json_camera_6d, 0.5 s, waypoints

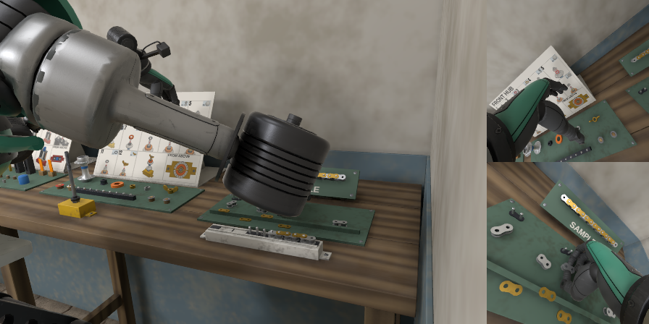R 103 124 886, 6 96 28, 42 -28 86, 2, tips 18 35 105, 19 59 106, 6 44 72, -10 40 63, -21 39 57. L -209 -120 995, 6 96 28, -43 27 -86, 96, tips 15 12 123, 21 -106 124, 4 -106 125, -13 -107 122, -28 -104 102. Base. Camera 370, -6 -96 -28
{"right": {"position": [0.103, 0.124, 0.886], "rotation": [-0.905, -0.062, 0.420, 0.420, -0.278, 0.864], "gripper": 0.002, "thumb": [0.018, 0.035, 0.105], "index": [0.019, 0.059, 0.106], "middle": [0.006, 0.044, 0.072], "ring": [-0.010, 0.040, 0.063], "little": [-0.021, 0.039, 0.057]}, "left": {"position": [-0.209, -0.120, 0.995], "rotation": [0.901, 0.067, -0.428, -0.429, 0.274, -0.861], "gripper": 0.096, "thumb": [0.015, 0.012, 0.123], "index": [0.021, -0.106, 0.124], "middle": [0.004, -0.106, 0.125], "ring": [-0.013, -0.107, 0.122], "little": [-0.028, -0.104, 0.102]}, "base": [0.000, 0.000, 0.000]}

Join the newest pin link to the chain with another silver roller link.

{"right": {"position": [0.098, 0.099, 0.872], "rotation": [-0.901, -0.065, 0.428, 0.428, -0.276, 0.860], "gripper": 0.000, "thumb": [0.018, 0.037, 0.105], "index": [0.018, 0.056, 0.107], "middle": [0.006, 0.044, 0.066], "ring": [-0.010, 0.040, 0.059], "little": [-0.021, 0.039, 0.055]}, "left": {"position": [-0.209, -0.120, 0.995], "rotation": [0.902, 0.067, -0.427, -0.429, 0.274, -0.861], "gripper": 0.096, "thumb": [0.015, 0.012, 0.123], "index": [0.021, -0.106, 0.124], "middle": [0.004, -0.106, 0.125], "ring": [-0.013, -0.107, 0.122], "little": [-0.028, -0.104, 0.102]}, "base": [0.000, 0.000, 0.000]}
